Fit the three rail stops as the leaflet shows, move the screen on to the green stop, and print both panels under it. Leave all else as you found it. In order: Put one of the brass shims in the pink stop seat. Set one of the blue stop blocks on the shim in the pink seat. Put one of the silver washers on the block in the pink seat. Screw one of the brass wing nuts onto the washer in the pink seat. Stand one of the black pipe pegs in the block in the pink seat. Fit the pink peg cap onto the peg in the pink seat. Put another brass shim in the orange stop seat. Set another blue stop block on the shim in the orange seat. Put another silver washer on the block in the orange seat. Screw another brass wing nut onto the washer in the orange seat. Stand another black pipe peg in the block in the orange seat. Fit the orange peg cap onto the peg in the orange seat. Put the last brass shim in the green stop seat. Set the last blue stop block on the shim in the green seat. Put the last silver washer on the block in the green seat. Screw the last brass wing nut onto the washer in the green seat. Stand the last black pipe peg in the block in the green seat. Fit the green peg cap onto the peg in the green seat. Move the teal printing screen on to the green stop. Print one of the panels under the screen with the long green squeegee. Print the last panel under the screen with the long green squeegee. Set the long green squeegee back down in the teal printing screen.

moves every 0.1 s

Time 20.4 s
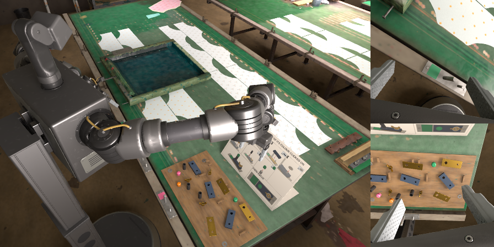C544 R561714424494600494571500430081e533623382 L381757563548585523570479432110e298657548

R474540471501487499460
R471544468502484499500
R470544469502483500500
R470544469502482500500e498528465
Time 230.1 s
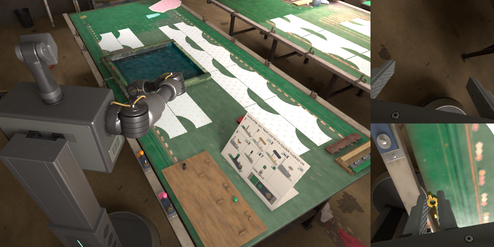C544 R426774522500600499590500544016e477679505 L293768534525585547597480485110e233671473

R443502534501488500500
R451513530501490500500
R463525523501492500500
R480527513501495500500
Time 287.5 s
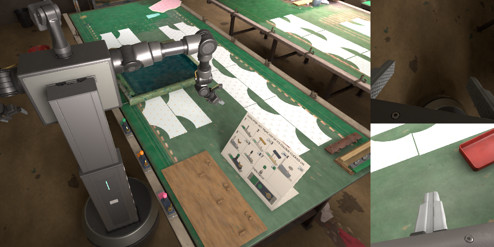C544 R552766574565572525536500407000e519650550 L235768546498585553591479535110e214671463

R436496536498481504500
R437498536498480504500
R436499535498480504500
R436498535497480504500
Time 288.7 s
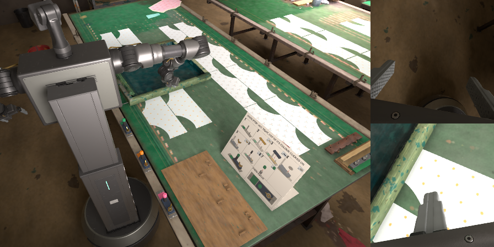C544 R473763617520584551593500463000e512666566 L235768546498585553591480535110e214671463

R438498532497485501500
R440498531497487501500e468524539
R451498525497490500500
R462498519498493500500
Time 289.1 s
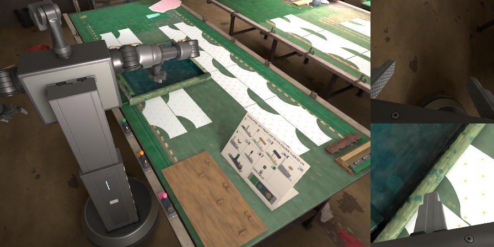C544 R449762629510586550598500481000e500676581 L235768546498585553591480535110e214671463

R480500509
R493500503
hold
hold
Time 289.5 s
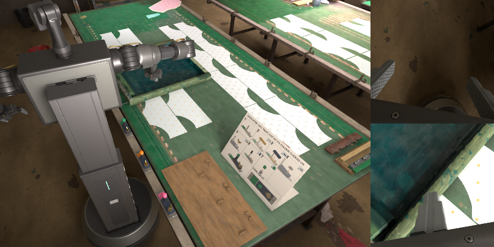C544 R444762632508587549599500484000e496678585 L235768546498585553591479535110e214671463

hold
hold
hold
B505500501
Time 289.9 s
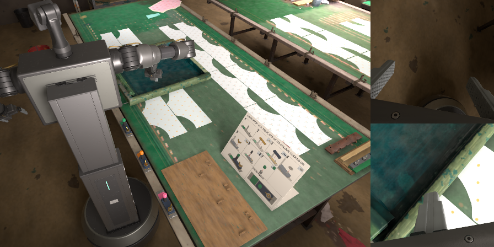C544 R444762632508587549599500484000e496678585 L235768546498585553591479535110e214671463

B514500503
B525500506
B535500509
B544500511
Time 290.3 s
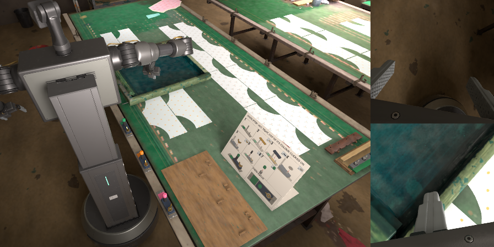C544 R439762641507587550599500486000e491678596 L231767552497585553591480537110e211671469

R499501502 B552501512
B558501514
B562501515
B566501515
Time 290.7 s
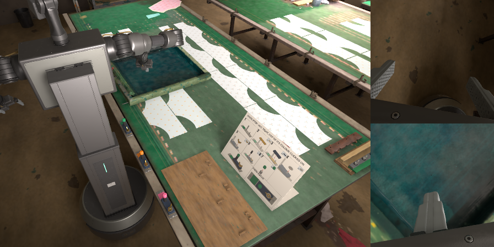C544 R423762666505587550599500490000e477678623 L219767569495585553589480541110e202671485

B568501516
B570501516
B568501516
B566501516
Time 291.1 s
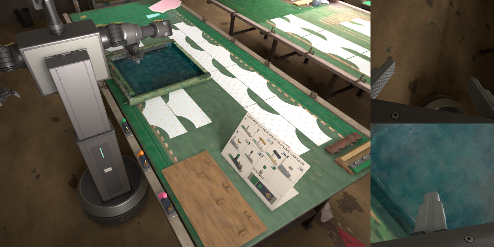C544 R402763696503587550600500494000e459678654 L204768589493585553587480545110e191671503

B561501515
B555501513
B549501511
B539500509
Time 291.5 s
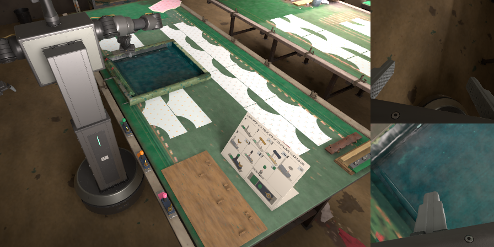C544 R384763720501587550600500499000e443678680 L190768604491585552585479549110e182671518

B530500507
B521500505
B510500503
B503500499
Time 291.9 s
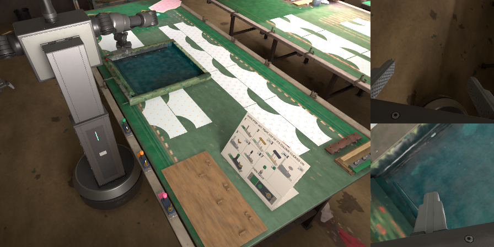C544 R377763729500587550600500500000e436678690 L185768611490585552584479550110e177671524

B500500494
B501500486
B502500479
B503500472
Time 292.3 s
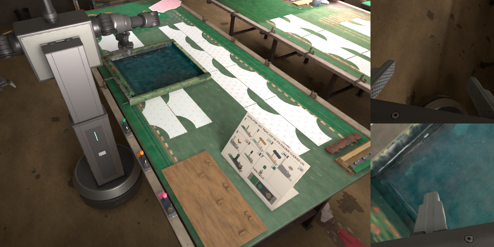C544 R383762726502587550600500496000e441678686 L187767615492585553586479547110e176671530

R501501501 L500500502 B504500466
B504500460
L501499500 B505500454
L501500500 B505500449
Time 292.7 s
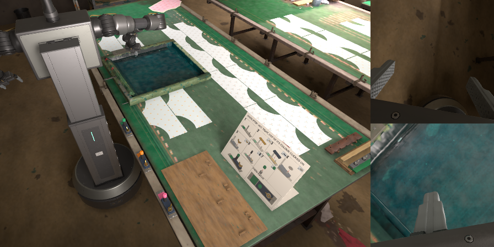C544 R400762721508587549599500485000e453678675 L192767634498585553591479536110e171671550

R500500500 B506500442
B507500438
R501500500 L500500501 B507500433
B508500429
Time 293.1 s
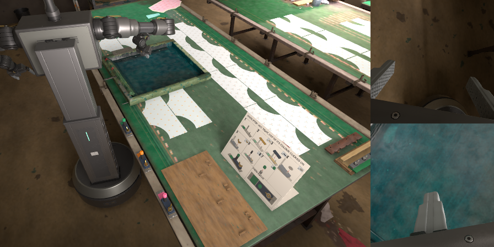C544 R425762709517587547594500467000e469678653 L205768661508585553596479519110e169671582

R501500499 L501499500 B508499425
B508499422
B508499419
B509499419
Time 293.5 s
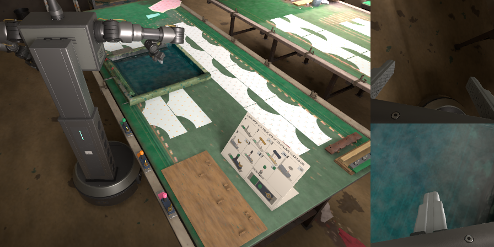C544 R453762687527587542585500447000e483678623 L228768690519585549598479497110e175671622

B510499414
B509499415
L501500500 B509499414
B509499414
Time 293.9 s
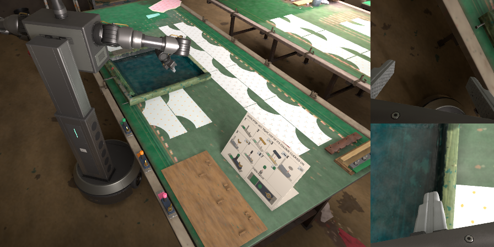C544 R477763656536587534569500427000e490678587 L260768716531585543594479473110e192671663

B510499412
B509499414
B509499416
B509499418
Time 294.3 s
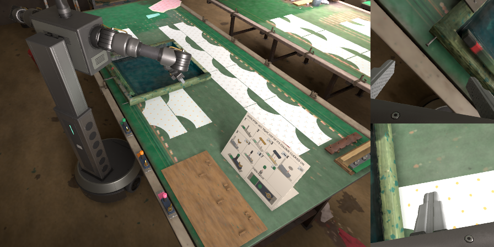C544 R493762620544587524548500412000e487678550 L298768734541585534584479450110e219671700

B509499421
B508499424
B507499427
B507499431
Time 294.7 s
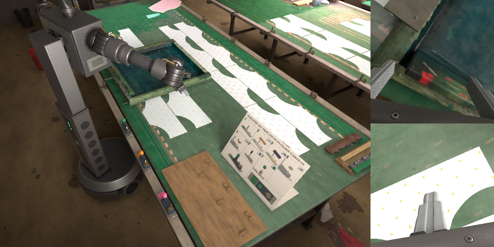C544 R499762585548587513526500404000e477678518 L335768740548585523570479432110e250671725

B507499436
B507499440
L499500501 B506499446
B505499451
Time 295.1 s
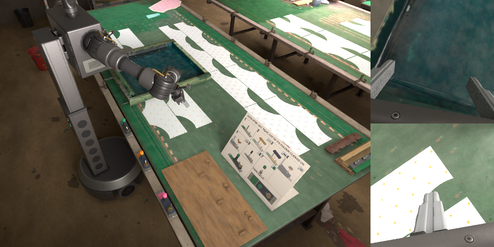C544 R498762558550587504509500400000e465678496 L364768739551585515557479420110e278671740

B504500456
R500499501 B504500463
B503500469
L499500500 B502500475
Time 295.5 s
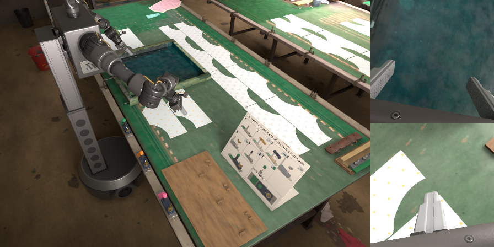C544 R495762540550587499497500400000e455678483 L383768736552585509547480414110e297671747

B502500482
B501500489
R500500501 L499500500
hold
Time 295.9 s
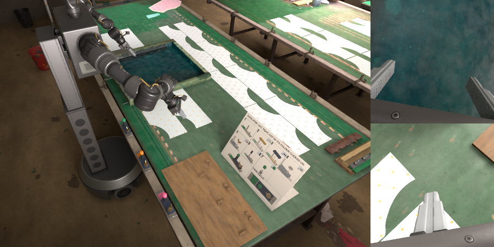C544 R493762535550587497493500400000e451678479 L388768735553585507544480413110e303671748

hold
hold
hold
R497500514500499500500 L497498512500500500496
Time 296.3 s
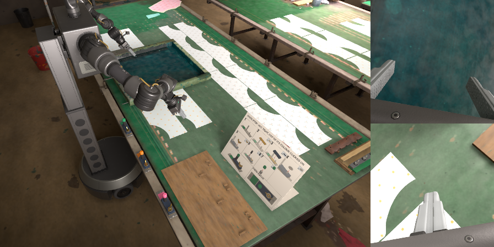C544 R493762535550587497493500400000e451678479 L388768735553585507544479413110e303671748

R494500530500497500500 L493497524
R490500549500494500500 L490497534
R488500558500492500500e528513550 L490498536
R487500564500491500500e534502561 L490497536
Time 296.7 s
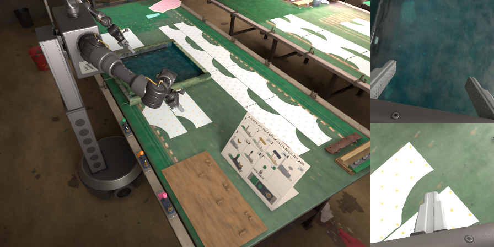C544 R489763552550587501501500400000e459684492 L384767746553585507544479413106e299668748

R487499565500490500500e536489569 L490497536500499500500
R487500564500490500500e532483573 L490497536
R487501563500490500500e526479574 L490498536
R486502564500489500500e518483572 L490499536
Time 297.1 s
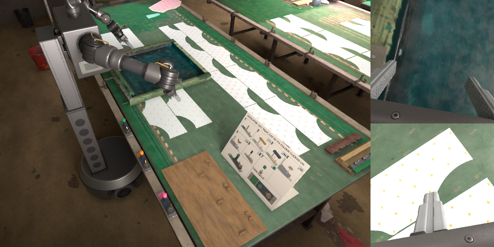C544 R485763579550587508515500401000e473678521 L381765761553585507545479413106e296666747

R486502564500488500500e509494564 L489501536
R486503562500489501500 L490501535500499500500
R486504563500489501500 L490501535
R486505563500489500500 L490501535
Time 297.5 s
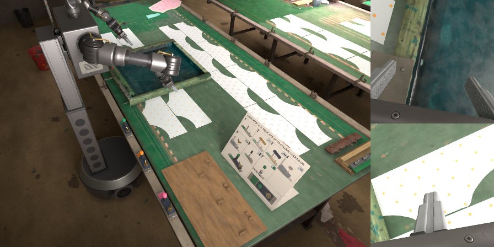C544 R479764605547587515531500405000e475678546 L377766776553585507545479413106e297666747

R486505563500489500500 L490502535
R487505563500490500500 L491502533
R487505561501492500500e487504547 L492502528
R489504549501494500500 L495501516
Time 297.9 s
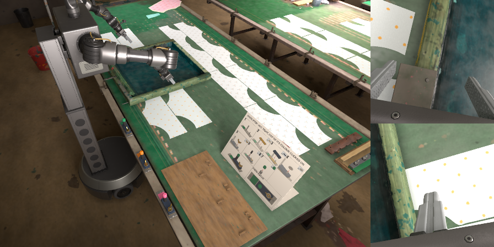C544 R474766631545587521543500410000e471681566 L373767789553585507545479413106e301669748

R492502535501496500500
R495502518
hold
hold
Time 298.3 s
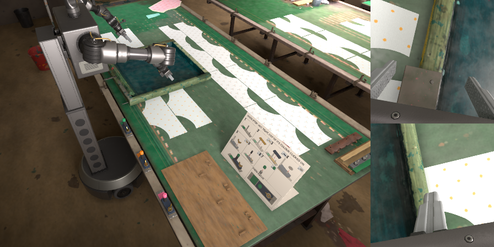C544 R472767641544587523546500411000e468681574 L372767791553585507545479413106e301669748

L500500500
hold
R500499500
R501501500 L501502500
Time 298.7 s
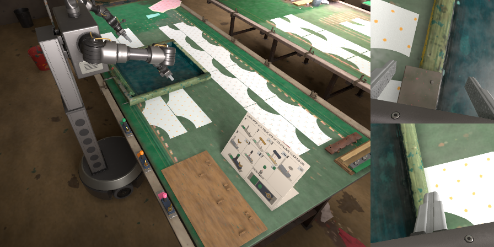C544 R472767640544587523546500411000e468681574 L372767791553585507545479413106e301669748

R504513502 L503512501
R507527503 L506524502
R509537505 L509534503
R510541506 L510538503
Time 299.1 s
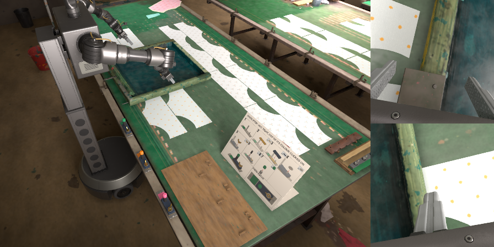C544 R474776642544587523546500411000e466687574 L374775792553585507545479413106e307675748

R507544505 L508540500
R502541504 L505537497
R499534503 L503530495
R498524503 L502521496500499500490
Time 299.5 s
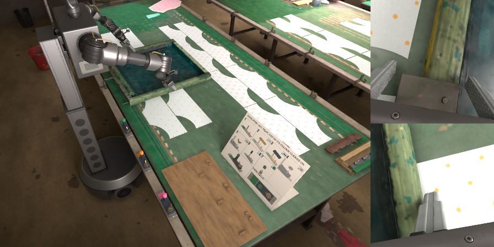C544 R476793644544587523546500411000e461696576 L377790791553585507545479413106e316686747

R498514502 L501511498
R499505502
hold
hold
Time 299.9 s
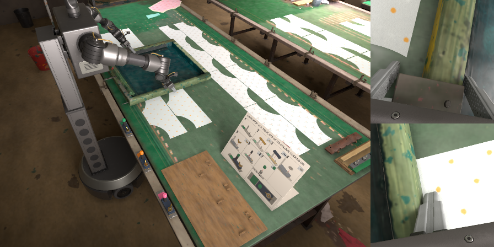C544 R476796644544587523546500411000e459698577 L377793790553585507546479414096e317688746

L500500500500500500460
L500500500500500500460
L499500501501500500460
L499500501501500500490
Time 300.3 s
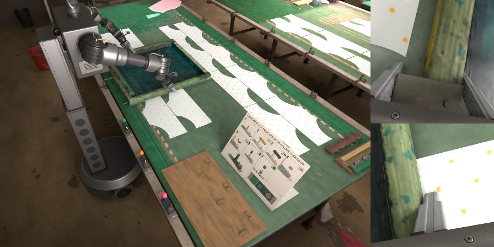C544 R476796644544587524546500411000e459698577 L378793790553585507546478414085e317689746

R499500501 L500500500501500501490
R497500504 L502500497501500501490
R494499508 L505500493
R491498512500500500500 L507499489
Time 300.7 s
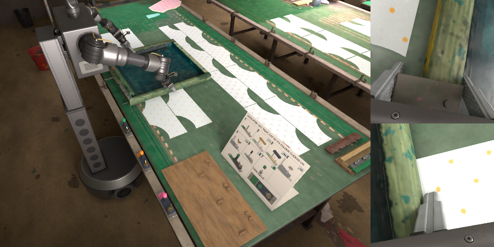C544 R476796644544587523546499411000e459698578 L378793790553585507546478414085e317688746

R489497515 L509497486
L510497486
R489497515502500501500
hold
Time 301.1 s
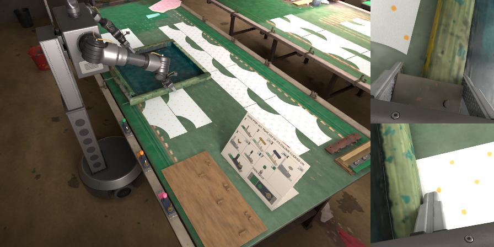C544 R476796645545587522547498412000e459698578 L377793790552585507547479414085e315688746

hold
hold
R488492515e495496514 L514492486
R488486515 L515486486e498487504
R489478515 L516479485e496481505
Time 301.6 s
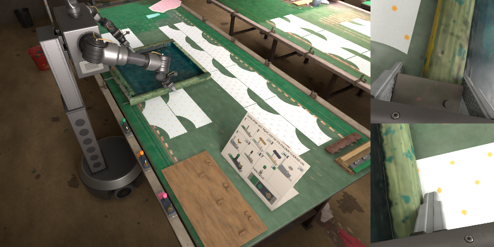C544 R476796645545587522547498412000e459697579 L376792790552585508547479414085e314686747

R490472512 L518475482
R495471502 L523475471
R500474489 L529477460
R508480478 L536483448
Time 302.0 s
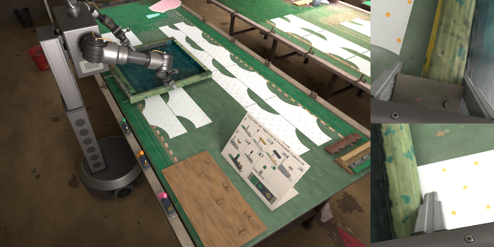C544 R479789641545587522547497412000e464692574 L379786786551585508547480414086e311680748

R511487472 L539489442
R513491469 L540492438
R512491471 L538492439
R512490470 L538492438
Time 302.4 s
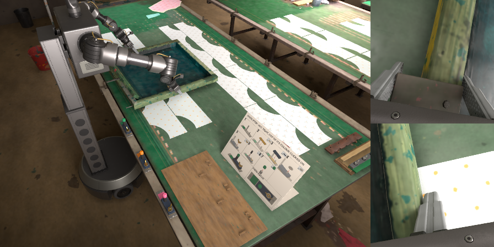C544 R488788623545586522547498412000e470689557 L389785768551585509547480414086e311679748

R512490470 L538493438
R511491470e507488470 L538492438
R511492470e506487471 L537492438
R511492469 L536492437e526510499
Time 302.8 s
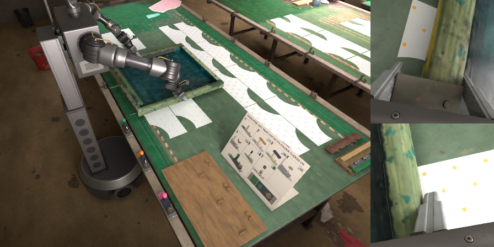C544 R497788604545586522547498412000e473685540 L399785750552585509547480414086e316683748

R511491470 L534493437e529512498
R511491471 L534492437e531514497
R512491470 L534492436e533517495
R511492471 L534492437e536517493
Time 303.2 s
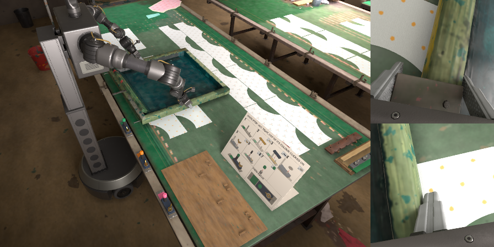C544 R506789586545587522547498412000e473682525 L408786732551585509547480414086e324688747

R512492471 L534491437
R511492471e492499467 L533492436
R511492471 L533491436
R512492471 L533491436
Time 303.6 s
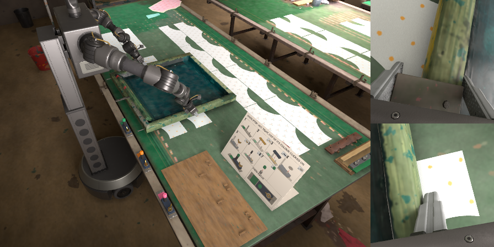C544 R514789566544587521547498412000e469681511 L417787713552585508547480414086e336695743

R512492472 L532491437
R512492473 L532492437
R513492473 L532491437e551518475
R513494474 L532492437e552517472
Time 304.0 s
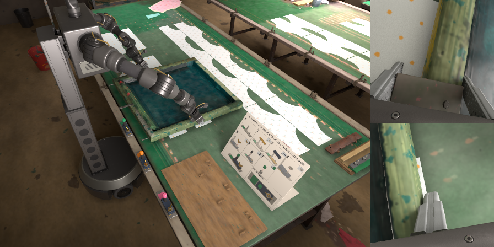C544 R523790548544587521546498411000e466680502 L426787694552585509547480414086e349702736

R512496476 L530494439e549517469
R509498481 L528497445e543517468
R508499488 L525497451e538516469
R503499498 L520497460e531512474
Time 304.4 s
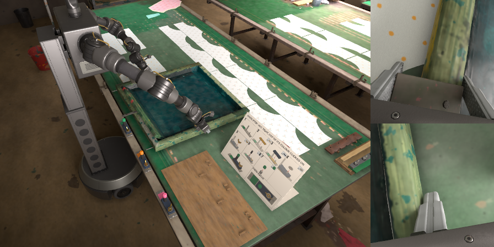C544 R531792531544587521546498411000e464681499 L434789678552585508546480413086e362708727

R500497505 L516495467
R496494513 L512493475
hold
hold
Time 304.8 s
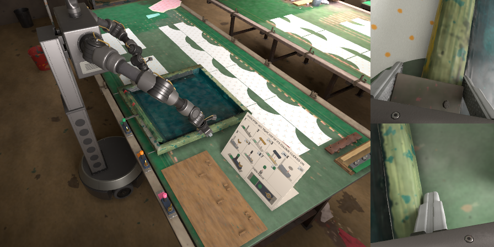C544 R533793527544587521546498411000e463683499 L436791674552585508546480413086e365710723

hold
L508490483
R492494520 L508491482
R492496518 L508493480
